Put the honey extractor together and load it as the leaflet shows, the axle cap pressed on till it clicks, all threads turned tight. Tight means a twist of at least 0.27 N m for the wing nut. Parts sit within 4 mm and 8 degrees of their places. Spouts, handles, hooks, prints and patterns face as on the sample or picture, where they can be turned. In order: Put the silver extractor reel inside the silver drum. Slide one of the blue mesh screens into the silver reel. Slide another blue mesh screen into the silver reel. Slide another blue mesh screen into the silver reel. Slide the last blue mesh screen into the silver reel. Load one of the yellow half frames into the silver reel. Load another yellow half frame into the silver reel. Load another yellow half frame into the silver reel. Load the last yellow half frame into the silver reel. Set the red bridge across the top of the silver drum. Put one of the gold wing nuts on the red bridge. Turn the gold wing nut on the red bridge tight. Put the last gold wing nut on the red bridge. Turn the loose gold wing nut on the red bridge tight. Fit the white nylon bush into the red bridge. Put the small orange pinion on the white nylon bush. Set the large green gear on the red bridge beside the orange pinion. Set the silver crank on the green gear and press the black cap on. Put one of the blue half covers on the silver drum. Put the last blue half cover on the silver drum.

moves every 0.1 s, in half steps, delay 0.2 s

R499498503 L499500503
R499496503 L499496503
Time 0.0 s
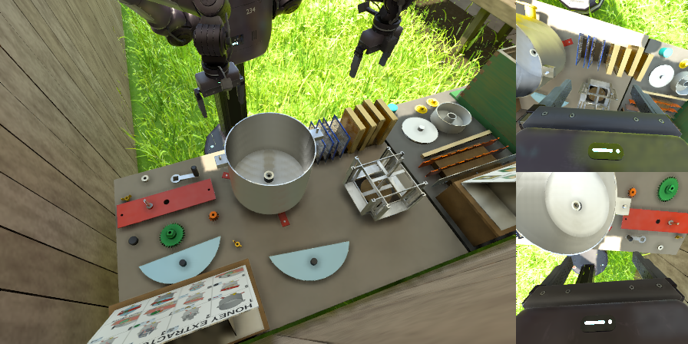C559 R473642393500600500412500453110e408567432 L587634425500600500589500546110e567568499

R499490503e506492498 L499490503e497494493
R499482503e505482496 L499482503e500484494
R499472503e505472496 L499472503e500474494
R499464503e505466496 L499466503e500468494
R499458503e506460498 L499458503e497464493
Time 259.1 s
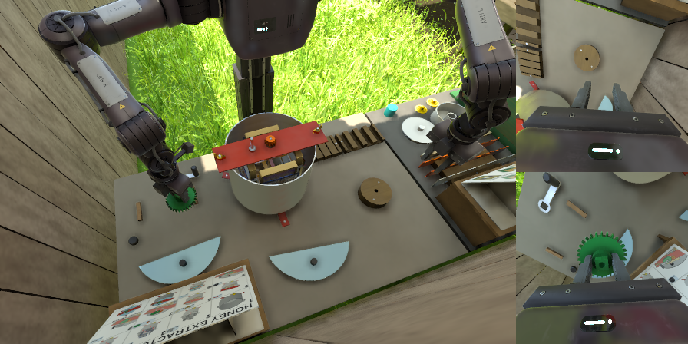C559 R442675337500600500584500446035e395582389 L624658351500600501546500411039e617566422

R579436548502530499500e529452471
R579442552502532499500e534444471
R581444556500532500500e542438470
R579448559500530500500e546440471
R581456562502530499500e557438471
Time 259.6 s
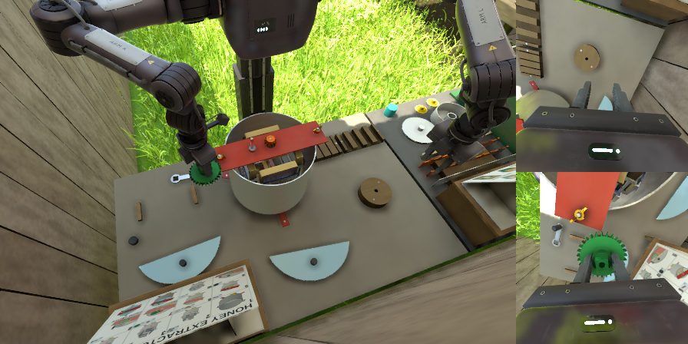C559 R463657349500600500564500423035e400572384 L624658351500600500546500411039e617566422

R581464567502528499500e562446471
R579470570502526499500e567450473
R572484566501524497500e568456477
R560500558501518497500e562472477
R540516542502512499500
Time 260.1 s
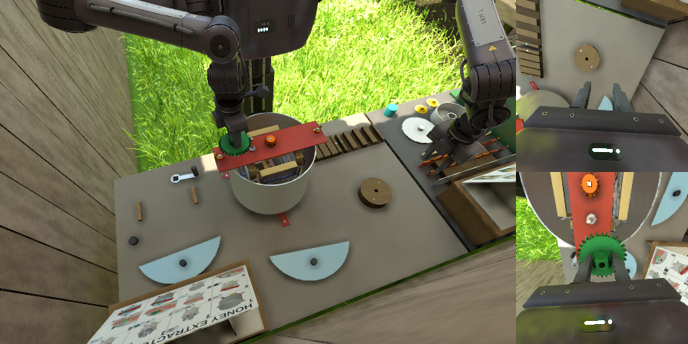C559 R485646366499600500541500409035e415556377 L624658351500600500546500411039e617566422

R520526524502508499500
R509524512
R501518504499502498500
R499508503
R497502503
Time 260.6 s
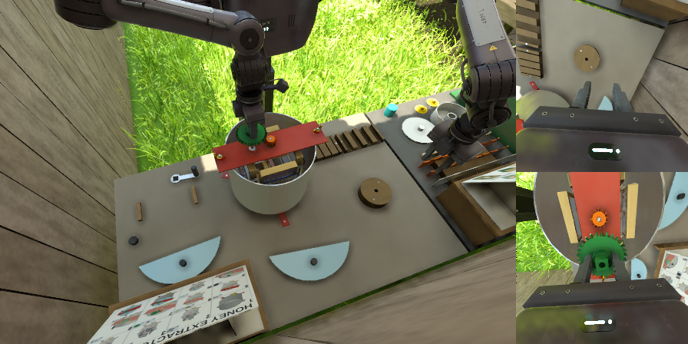C559 R495650376500600500531500405035e426553372 L625658351500600500546500411039e617566422

hold
hold
hold
hold
hold
R496500501
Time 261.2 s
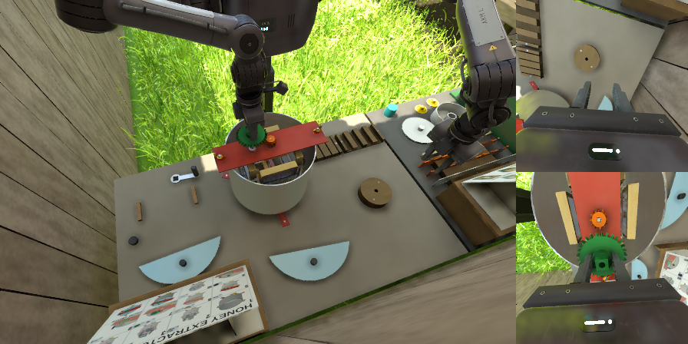C559 R495651376500600500530500405035e426554372 L625658351500600500546500411039e617566422

hold
R499498503
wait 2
R499500503
R499504503
R497508503
R498510501
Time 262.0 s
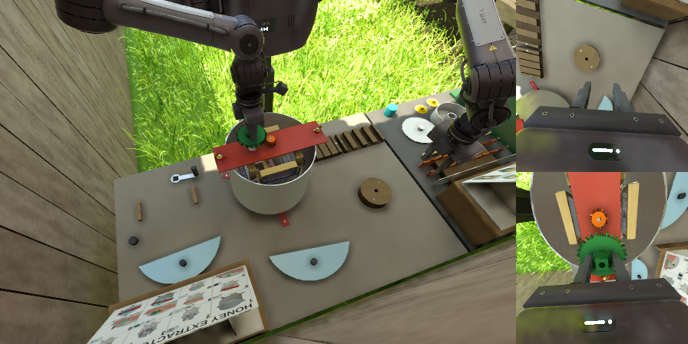C559 R495652376500600500530500405035e426554372 L625658351500600500546500411039e617566422

R498510501
R499508503
R499508503
R499510503
R499510503
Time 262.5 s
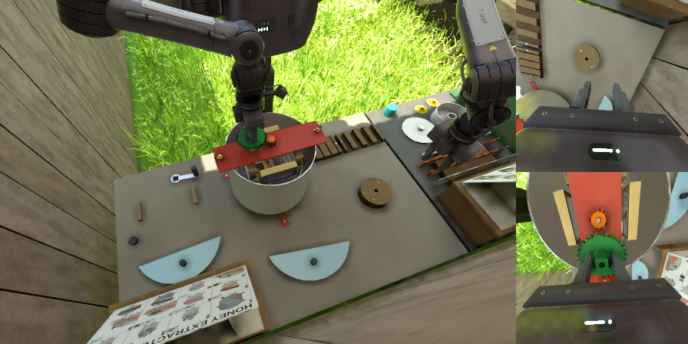C559 R495654376500600500530500405035e427556371 L625658351500600500546500411039e617566422

R497508503
R496508501
R498508501
R497510503
R497510503
